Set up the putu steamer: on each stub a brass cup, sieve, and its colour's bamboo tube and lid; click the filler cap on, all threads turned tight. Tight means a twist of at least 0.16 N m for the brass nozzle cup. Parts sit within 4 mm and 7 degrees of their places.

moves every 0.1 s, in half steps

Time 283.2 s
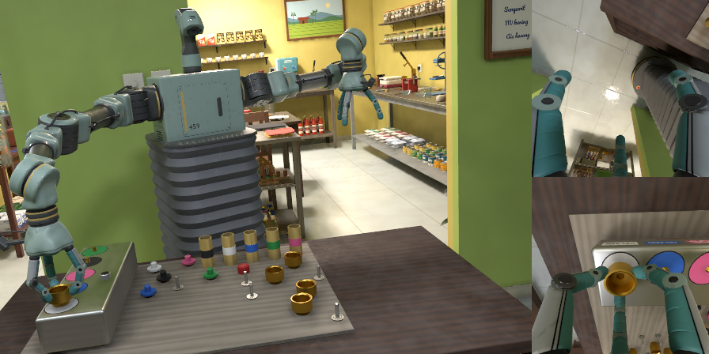C514 R381610490500600500542500591040t500472646i525514646m476513646e367536559 L567558660499600500448500415142t500582647i571459647m429459647e574525725

R499500507501636501500
R499500507501636501500
R499500507501638499500i482490492m520490490
R500500506501638499500
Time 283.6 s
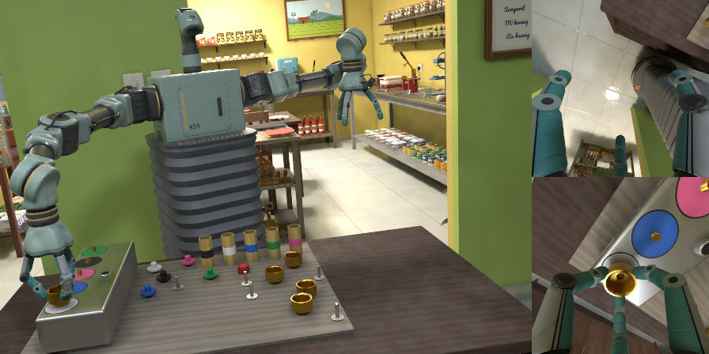C514 R381610490500600500598500519040t500472646i524514646m475513646e367537559 L567558660499600500448500415142t500582647i571459647m429459647e574525725

R500498506501638499500
R500498506500636500500
R500498506500636500500
R500498506500636500500
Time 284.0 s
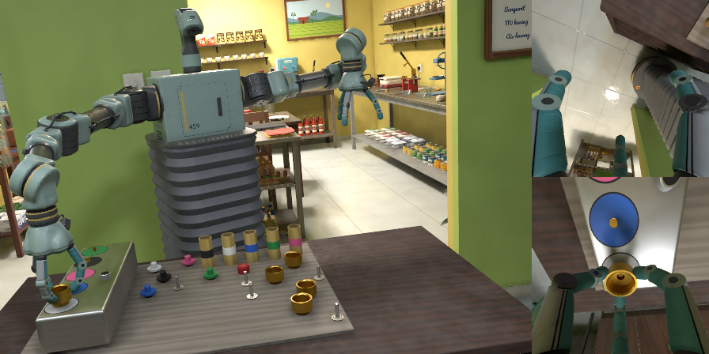C514 R381610490500600500586500449040t500473646i524514646m475514646e367537559 L567558660499600500448500415142t500582647i571459647m429459647e574525725

R500498506501638499500
R500500506501638499500i482488492m521489490
R500498506500630500500
R500498506500590500500
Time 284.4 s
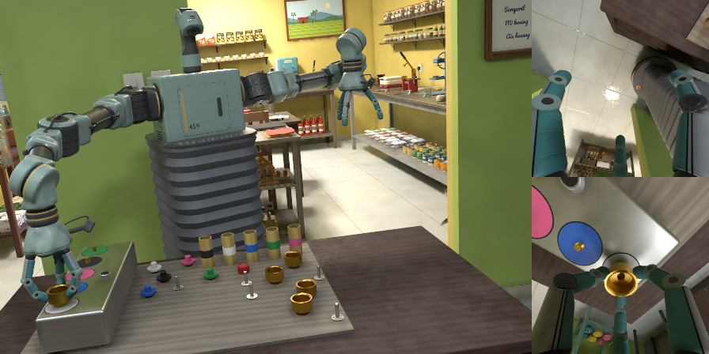C514 R381610490500600500512500401040t500473646i525514646m475514646e367538559 L567558660499600500448500415142t500582647i571459647m429459647e574525725

R500498506500546500500
hold
hold
hold
R502500504500496500500t500511496i485491494m515490493
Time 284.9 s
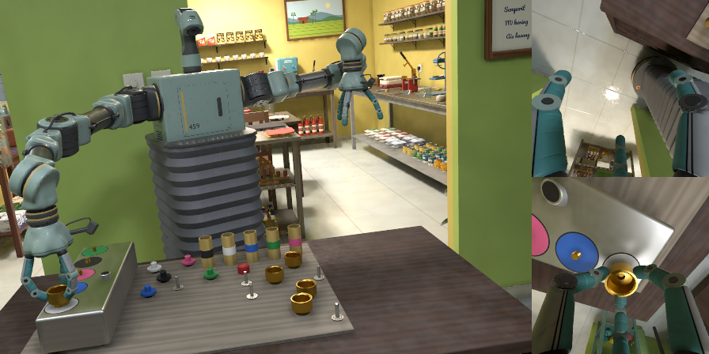C514 R381610491500600500500500400040t500474646i525514646m476515646e367538559 L567558660499600500448500415142t500582647i571459647m429459647e574525725

R502500504500486500500t500504498i495497498m505497498
R502500504500450500500t500499500i501500500m499500500
R499500504500410500500t500498500i502501500m499501500
R500498503499382499500t500497500i503501500m499502500
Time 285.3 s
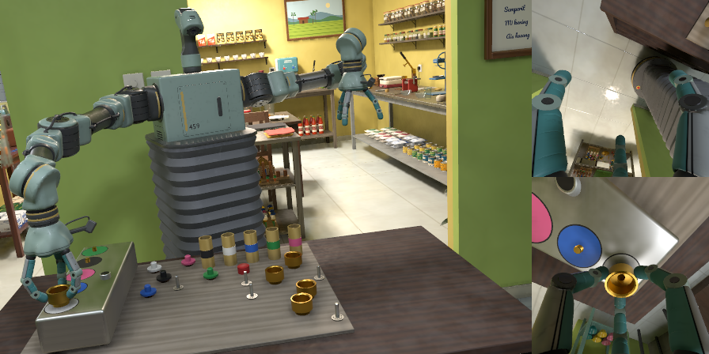C514 R381611491500600501525501403043t500472646i526516646m473515646e367538559 L567558660499600500448500415142t500582647i571459647m429459647e574525725

R500496503499372499500t500496500i503501500m499502500
R500496503499372499500m499502500
R499496504500372500500
R499498504500372500500t500498500
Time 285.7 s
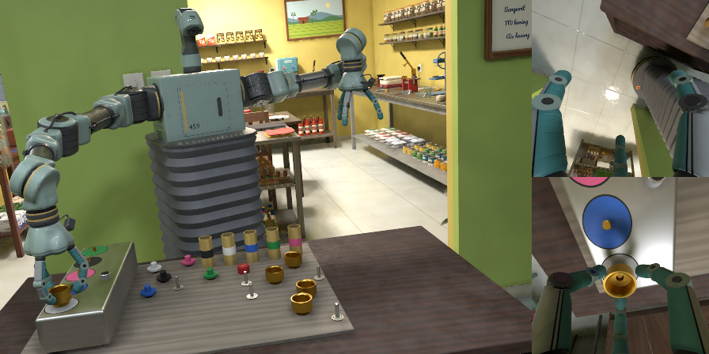C514 R381611491500600500586500449049t500468646i529517646m471517646e367538559 L567558660499600500448500415142t500582647i571459647m429459647e574525725

R499498504500372500500
R497498503500372500500
R497496503499372499500
R500496503499372499500i501500500
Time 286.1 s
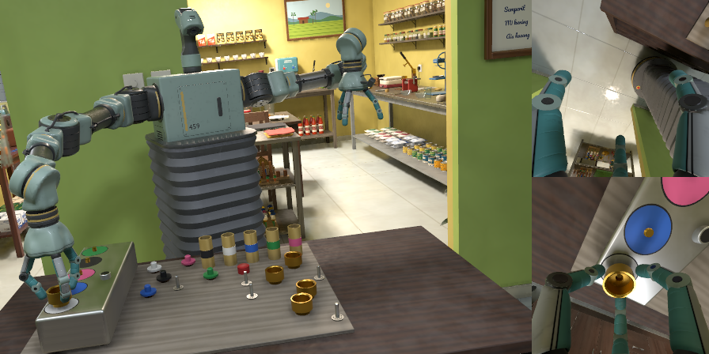C514 R381611491500600501597500524051t500467646i529517646m471517646e368537558 L567558660499600500448500415142t500582647i571459647m429459647e574525725

R499496504499372499500
R499496504499372501500
R499496504499372501500
R500498503500372500500
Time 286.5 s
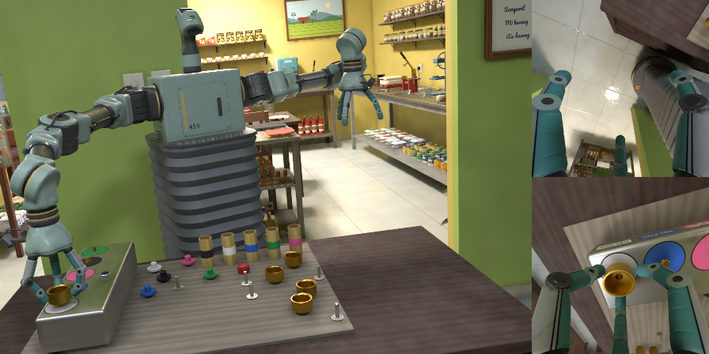C514 R381610491500600500552500586051t500467646i529517646m471517646e367537559 L567558660499600500448500415142t500582647i571459647m429459647e574525725

R500498503500372500500
R500498503500372500500
R499498504499372499500
R499498504500372500500
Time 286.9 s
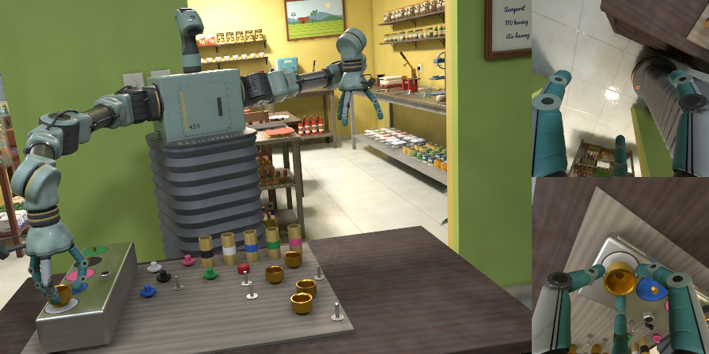C514 R381611491500600500476500597051t500467646i530517646m471517646e367536558 L567558660499600500448500415142t500582647i571459647m429459647e574525725

R497498503500372500500
R499496504500372500500
R499496504499372499500
R499496504499372499500
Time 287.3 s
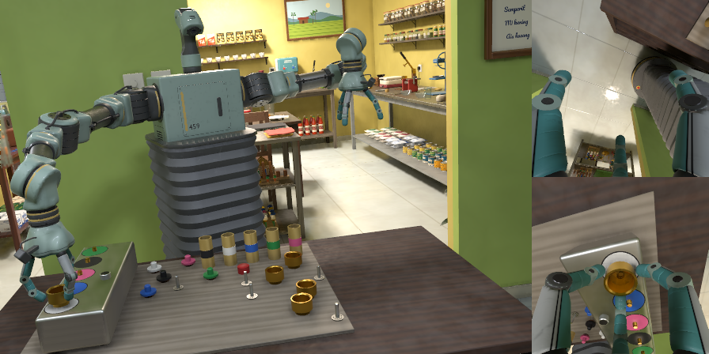C514 R381611491500600500415500552051t500467646i530517646m471517646e367536559 L567558660499600500448500415142t500582647i571459647m429459647e574525725

R497496503500372500500
R497498503500372500500
R500498503500372500500
R500498503500372500500
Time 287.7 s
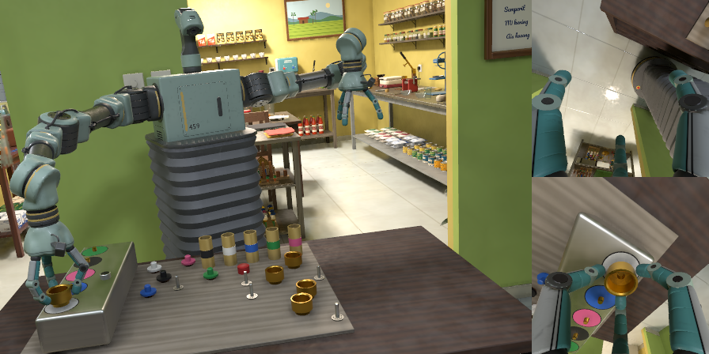C514 R381611491500600500403500477051t500467646i530517646m471517646e367536558 L567558660499600500448500415142t500582647i571459647m429459647e574525725

R500496503500372500500
R499496504500372500500
R499496504500380500500
R499498504500416500500
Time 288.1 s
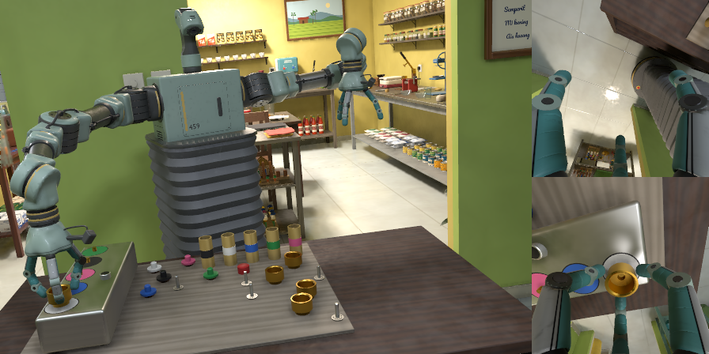C514 R381611491500600500447500415051t500467646i530517646m471517646e367535558 L567558660499600500448500415142t500582647i571459647m429459647e574525725

R499498504500456500500
hold
hold
hold
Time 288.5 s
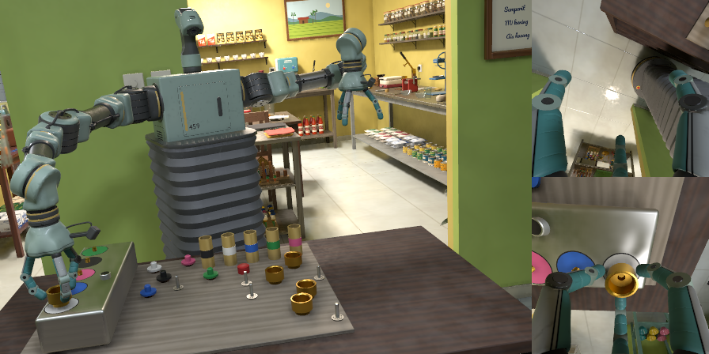C514 R381611491500600500464500407051t500467646i530517646m471517646e367535558 L567558660499600500448500415142t500582647i571459647m429459647e574525725

R499496504500504500500t500503500i497498500m503498500
R499496504500514500500t500504500i496498500m504497500
R500496503500550500500i496498500
R499498501500588500500t500504500i496498500m504498500
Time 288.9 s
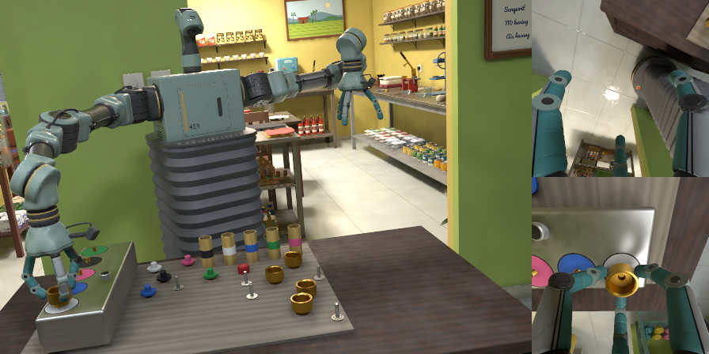C514 R381610491500600500454500411045t500470646i527515647m474516647e367535558 L567558660499600500448500415142t500582647i571459647m429459647e574525725

R499498504500616500500t500501500i497498499m503498499
R499498504500624500500t500506498i490495496m510494496
R499498504500628500500t500512495i482491492m517489492
R499498504500628500500t500515494i478490490m519488491
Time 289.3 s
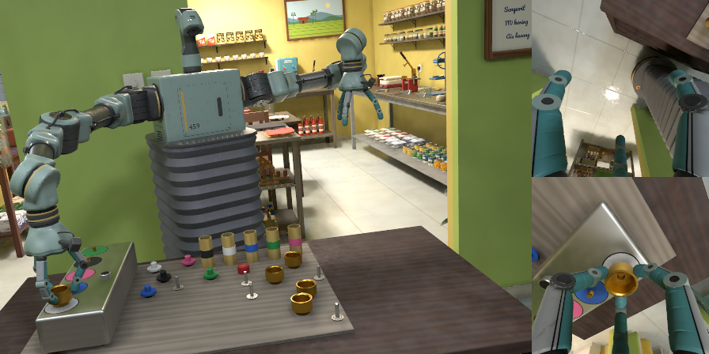C514 R381611490500600500407500464042t500472646i527514646m476515646e368536558 L567558660499600500448500415142t500582647i571459647m429459647e574525725

R499496504500628500500t500514495
R499496504500628500500i479491491
R499496504499628501500
R499496504499628501500m518490492
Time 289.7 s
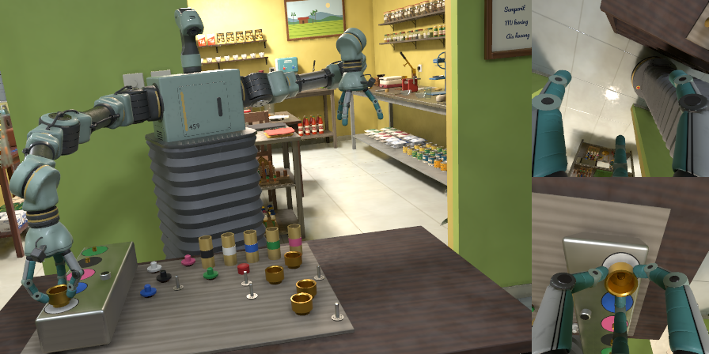C514 R381611490500600500408500540041t500472646i526514646m476514646e368536558 L567558660499600500448500415142t500582647i571459647m429459647e574525725

R497496506500628500500
R497496506500628500500
R497496506500628500500
R497496506500628500500
